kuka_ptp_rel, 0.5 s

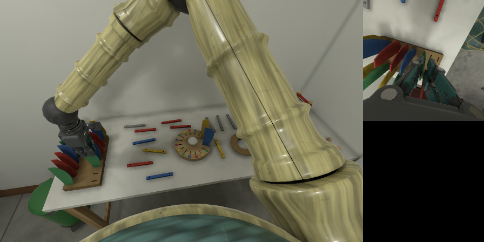R joints 123 -5 54 104 -63 -46 5, 582 247 164, 5 7 -100, -99 10 -5, 12. Torso joints 661. Base. Camera 127 -21 730, 66 -18 -73, -26 -97 0

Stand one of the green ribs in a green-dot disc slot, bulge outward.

PTP_REL {A1 -0.12, A2 0.07, A3 0.01, A4 -0.05, A5 -0.06, A6 -0.05, A7 -0.55}
GRIP(0.0)
